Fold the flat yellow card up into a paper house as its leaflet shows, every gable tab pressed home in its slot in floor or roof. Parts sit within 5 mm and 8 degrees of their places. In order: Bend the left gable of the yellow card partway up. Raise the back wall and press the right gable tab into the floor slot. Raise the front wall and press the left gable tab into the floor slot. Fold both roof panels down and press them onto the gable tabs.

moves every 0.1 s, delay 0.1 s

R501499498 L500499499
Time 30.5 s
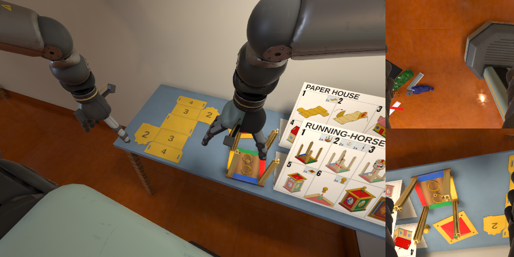C551 R528597315500600501409499542126t500425645i523574647m500574647r477574647e586502272 L429617340500600499591500458126t500576645i523426647m500426647r477426647e391499292

B500502501
L501499498 B501509502
B501518504
R497500501 B501527506
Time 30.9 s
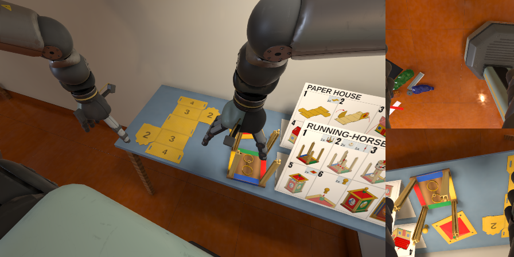C551 R527596315499600501409499542126t500425645i523574647m500574647r477574647e585502273 L429616340499600499591501458126t500576645i523426647m500426647r477426647e390499293

R496500501 B502535508
B503543510
B503549512
B502553513
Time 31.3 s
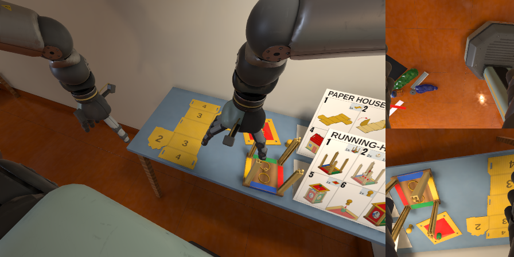C551 R527597315499600501409499542126t500425645i523574647m500574647r477574647e585502272 L429617340499600499591500458126t500576645i523426647m500426647r477426647e391499292

B503557514
B503559514
B503560514
B503560514
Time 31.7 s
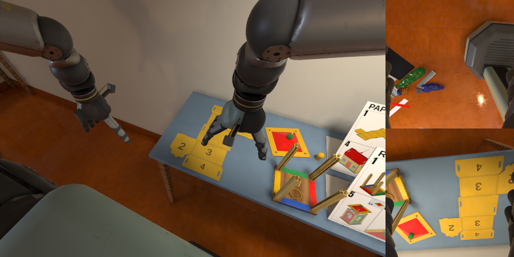C551 R528597315500600500409500542126t500425645i523574647m500574647r477574647e586502271 L429617339500600499591500458126t500576645i523426647m500426647r477426647e392499292

B503561515
B503556513
B502552513
B502546511
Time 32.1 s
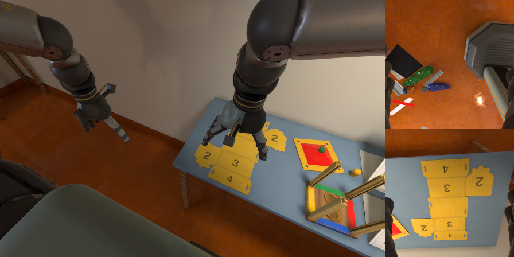C551 R528597314500600500409500542126t500425645i523574647m500574647r477574647e587502271 L430617339500600499591500458126t500576645i523426647m500426647r477426647e392499291

B502540510
B502533508
B502525506
B501516503
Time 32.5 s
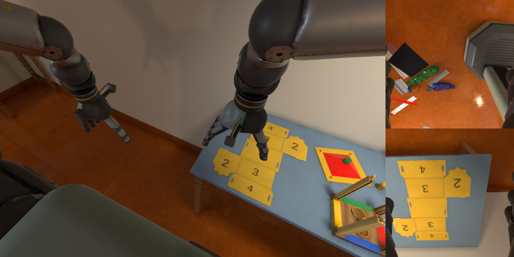C551 R529596314500600500409500542126t500425645i523574647m500574647r477574647e588502271 L430617339500600499591500458126t500576645i523426647m500426647r477426647e392499292

hold
hold
hold
hold
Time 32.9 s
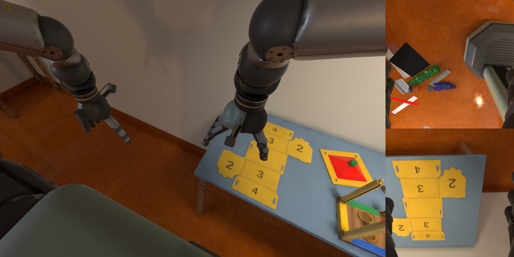C551 R528596314499600501409499542126t500425645i523574647m500574647r477574647e587502272 L430616339499600499591500458126t500576645i523426647m500426647r477426647e391499292

hold
hold
hold
hold
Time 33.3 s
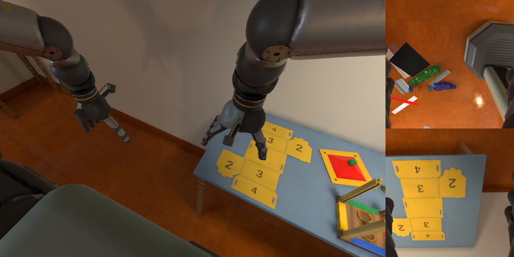C551 R528597315500600500409500542126t500425645i523574647m500574647r477574647e586502272 L429617340500600499591500458126t500576645i523426647m500426647r477426647e392499292

hold
R503502500t500502500i500498500m500498500r500498500 L502499498500500500500t500497500i500503500m500503500r500503500
R503506502t500506500i500494500m500494500r500494500 L501501498500500499500t500494500i500506500m500506500r500506500
R505512505499500500500t500509500i500491500m500491500r500491500 L502503497499500498500t500491500i500509500m500509500r500509500
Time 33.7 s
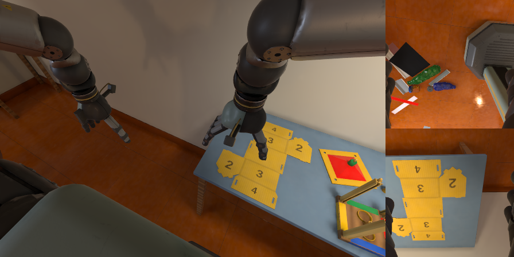C551 R528597315500600501409499542126t500426645i523572647m500572647r477572647e586502272 L429617340500600499591500458126t500574645i523428647m500428647r477428647e391499292

R508516508t500510500i500490500m500490500r500490500 L503503496499500497500t500490500i500510500m500510500r500510500
R512522511499501499500t500510500i500490500m500490500r500490500 L505504495498500496500t500490500i500511500m500511500r500511500
R515526513t500508500i500489500m500489500r500489500 L506505494498500496500t500492500i500511500m500511500r500511500
R516530514499501499500t500506499i500489499m500489499r500489499 L506506493498500496500t500494500i500511500m500511500r500511500
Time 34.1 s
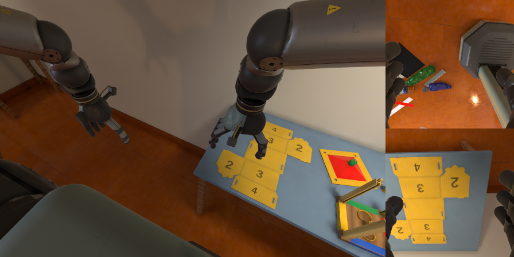C551 R533607320500600499410501543102t500439646i523558647m500558647r477558647e587509276 L431619338505600497591494458101t500561646i523442647m500442647r477442647e389502292

R517533516t500506499i500489499m500489499r500489499 L507507493498500495500t500494500i500511500m500511500r500511500
R518535518499501499500t500506500i500490500m500490500r500490500e496521513 L507508493498500494500t500493500i500511500m500511500r500511500
R520537519498501499500t500508499i500489500m500489500r500489500e494522514 L507508493497500494500t500492499i500511500m500511500r500511500
R520538520498501499500t500509499i500489500m500489500r500489500e494525514 L507508492497500494500t500491499i500511500m500511500r500511500
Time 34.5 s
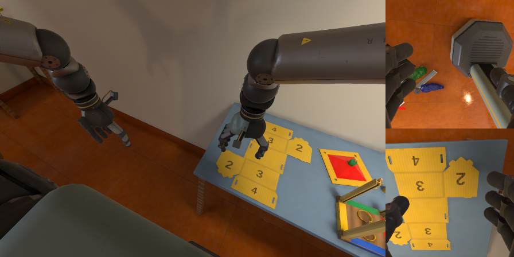C551 R541623329502600496410504544082t500445645i523545647m500545647r477545647e585518282 L434623335514599493590485459081t500555646i523456647m500456647r477456647e386506292

R520538520499502499500t500510500i500488500m500488500r500488500e494528514 L507508493498500494500t500491500i500512500m500512500r500512500
R520538519499502499500t500510500i500495500m500495500r500495500e493529513 L507508493498500494500t500490500i500512500m500512500r500512500
R519536518t500510500i500495500m500495500r500495500e491529513 L507508492497500495500t500490500i500506500m500506500r500506500
R518536518499501499500t500510500i500496500m500496500r500496500e491532512 L507508492497500495500t500490500i500505500m500505500r500505500
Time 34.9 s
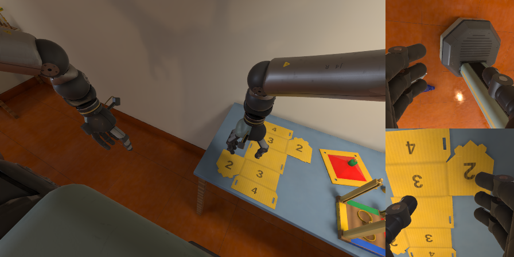C551 R549639338503600493412506546062t500456645i523536646m500536646r477536646e583530287 L438627332522597489588475459059t500544645i523468647m500468647r477468647e383510293

R517533518t500510500e492536511 L506507494498500495500t500490500i500504500m500504500r500504500
R516531516499501500500t500503500e493537509 L505506495499500495500t500489500
R515528514499501499500t500513498i500492499m500492499r500492499e491536508 L505505495499500496500t500497499i500503499m500503499r500503499
R512523511t500502500i500499500m500499500r500499500e491533506 L504503495499500497500t500488497i500507498m500507498r500507498
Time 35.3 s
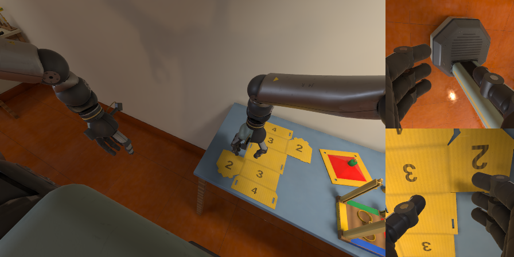C551 R556654345503599490412508548049t500464645i523531646m500531646r477531646e579545291 L440630330529595487586468460045t500534645i523472647m500472647r477472647e381514293

R509518509t500503500i500499500m500499500r500499500e491527504 L503502496499500498500t500498500i500501500m500501500r500501500
R507513506500500500500t500499501i500503501m500503501r500503501 L502501497t500498500i500500501m500500501r500500501
R504507503i500502500m500502500r500502500 L501500498500500499500t500500501i500497501m500497501r500497501
R502503500 L500499498
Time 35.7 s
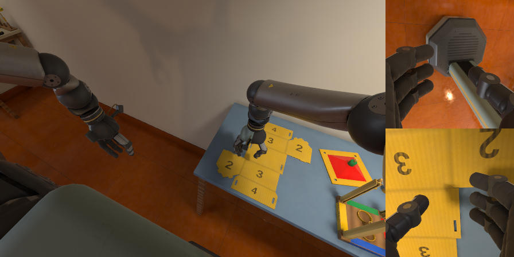C551 R559660349504599490412508547047t500467645i523531647m500531647r477531647e576553292 L441631330531594485585466460040t500531645i523473647m500473647r477473647e381515293

L500498498500500500500
Lt500499500
hold
R500499499500501500500
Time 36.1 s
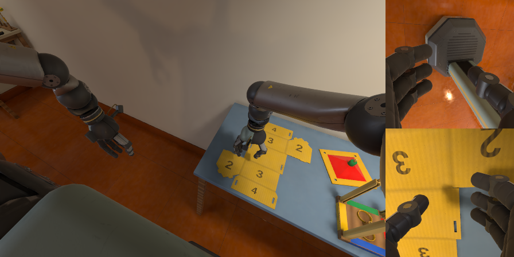C551 R560660349504599490412508547047t500467645i523532646m500532646r477532646e577554292 L441631329531594485585466460040t500530645i523472647m500472647r477472647e381515293

hold
L500499498
R501499498
hold
L501498498
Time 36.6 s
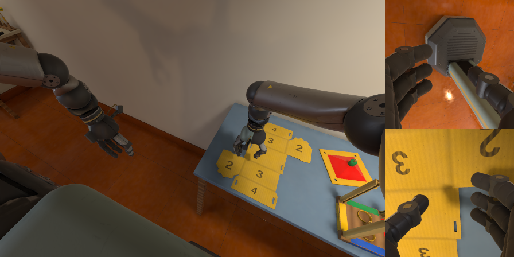C551 R560660349504599490413508548047t500467645i523532646m500532646r477532646e576554292 L441631329531594485585466460040t500530645i523472647m500472647r477472647e381515293

hold
L500499498
R500502498
R500508498e496512502 L502500498
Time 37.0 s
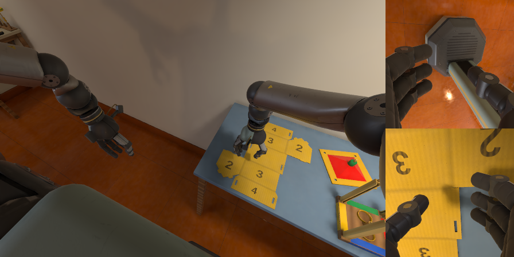C551 R560660349504599490413508548047t500467645i523532646m500532646r477532646e576554292 L441631329531594485585466460040t500530645i523472647m500472647r477472647e381515293

R500515497e496520501 L505501498500500499500
R499520496 L507503497
R499519496 L509504497500499498500
R500515497 L512505496499499498500
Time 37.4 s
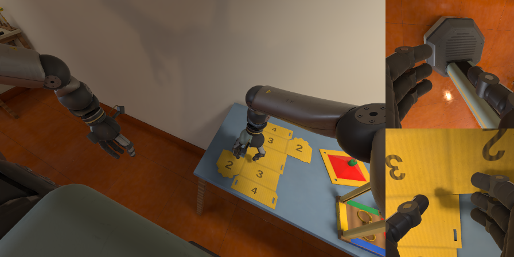C551 R559667348504599490413508548047t500467645i523532646m500532646r477532646e575561292 L443632329532594485585465461040t500530645i523472647m500472647r477472647e380517294

R500511498500500499500 L514506495499499497500
R500507499e491513501 L516507495499498497500
R499505496e498510498 L518508495499498497500
R499504492500499500500 L521509495499499496500
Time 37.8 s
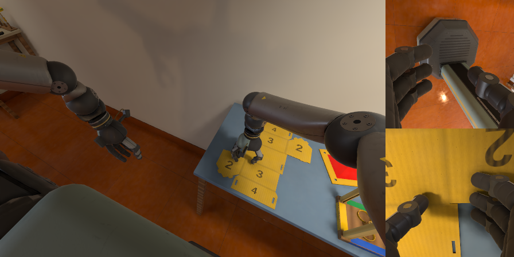C551 R559671349504599490413509548045t500467645i523532646m500529645r477531646e575565292 L450635328536592485584460463040t500530645i523472647m500472647r477472647e379524297

R496504486m500503502 L522510494499499496500
R493504480499499500500m500504503r500501501 L523510494499498496500
R490504475499498500500i500501501 L524511494499498496500
R488504471m500506503 L525511493499498495500
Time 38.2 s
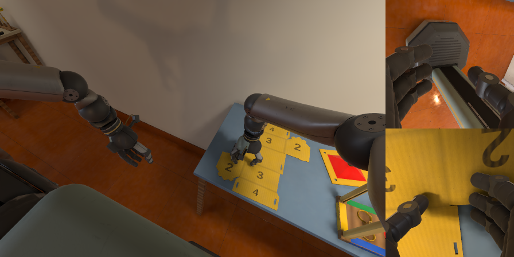C551 R557671344504600491412508548044t500467645i523531646m500529645r477532646e581563291 L459640325542589484582455466040t500530645i523472647m500472647r477472647e377535301

R485504467498498499500 L525512493499498495500
R484504465498497499500m500507502 L525512494499498495500
R484505465m500508502 L525513494498497495500
R485505465498498500500e505497498 L526513493498497495500
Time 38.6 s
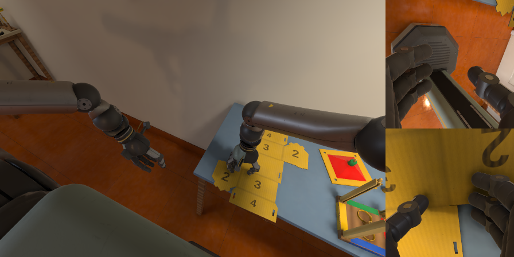C551 R551671332505600491411508545045t500467645i523532647m500529646r477532647e588562289 L470646323549585483580448469040t500530645i523472647m500472647r477472647e374561300

R486504466498497500500m500509503 L527512493499498496500
R487504468i500499500 L527512493499498496500
R488505471498498499500m500509503 L527512494498498495500
R489505474498498499500 L526512494498498495500
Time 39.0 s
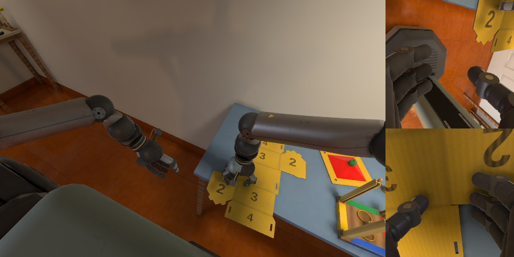C551 R545671320504600491410508543046t500467645i523532647m500530646r477532647e591561288 L482652321556581483577442473040t500530645i523472647m500472647r477472647e379583298

R492505479m500509503 L524512494499498496500
R495505485m500510502 L523511494499498496500
R498500491 L522510494498498496500
R501493497m500510502 L521510494498498496500
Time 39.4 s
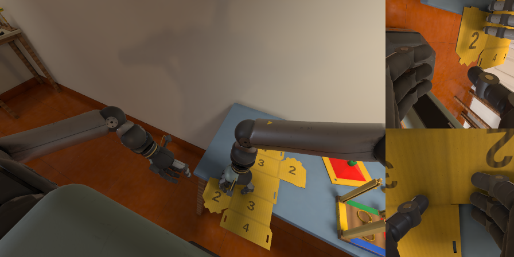C551 R542671314505600491410508542047t500467645i523532647m500531647r477532647e591561287 L493657318561577482573436477040t500530645i523472647m500472647r477472647e384594297

R506487504 L519509495499498496500
R512483508500500500500m500499500 L518508495499499497500
R525484508502500501500m500494499e517483493 L515507495499499498500
R540487508503500502500m500493499 L514506496499499498500
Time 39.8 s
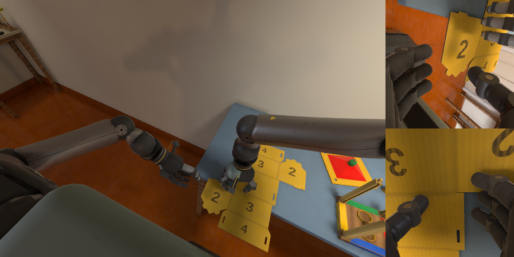C551 R546666316505599491409508542054t500467645i523532647m500538648r477532647e595556286 L501661317566573482570432480040t500530645i523472647m500472647r477472647e389602296

R550488508504500502500m500495499 L511505496500499498500
R554490507505500502500m500497499e541494475 L509503497500499498500
R548492506505500502500 L506502498
R540493505503500502500 L504502498
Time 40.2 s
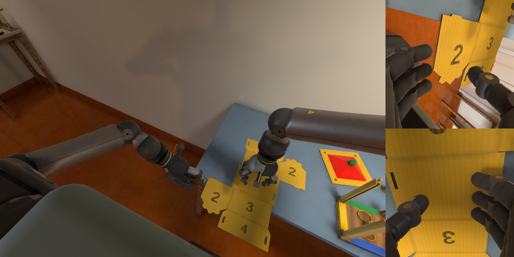C551 R567661321502600497409503542048t500467645i523532647m500532647r477532647e611552276 L505663316568571482569430482040t500530645i523472647m500472647r477472647e391605295

R527495503502499501500 L502501498
R512498500
hold
hold
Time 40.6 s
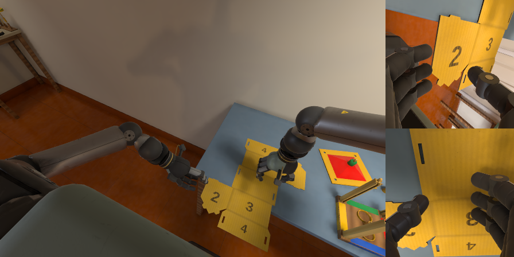C551 R576660322500600500409500541047t500467645i523532647m500532647r477532647e615551272 L506664315568571482569430482040t500530645i523472647m500472647r477472647e391606295

hold
hold
R500499498
hold
hold
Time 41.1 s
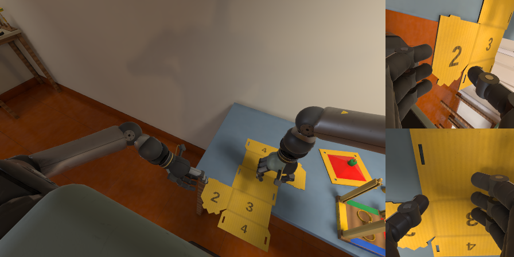C551 R576659322500600500409500541047t500467645i523532647m500532647r477532647e615551272 L506664315568571482569430482040t500530645i523472647m500472647r477472647e391606295

hold
R500505499500501500500 L501506498
R499511498 L503514496
R498517498500502501500 L505521494500500499500
R498520499501502501500 L507524493
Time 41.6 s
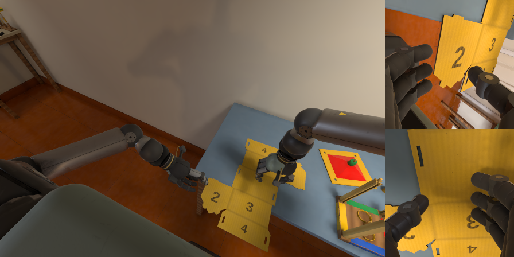C551 R575663321500600499409500542047t500467645i523532647m500532647r477532647e615554273 L507668315568571482568429481040t500530645i523472647m500472647r477472647e392608294

R498520498 L508521492500501500500e512516494
R499517498501501500500 L511513493
R500513499 L516505491500500500500
R500509499 L521500490
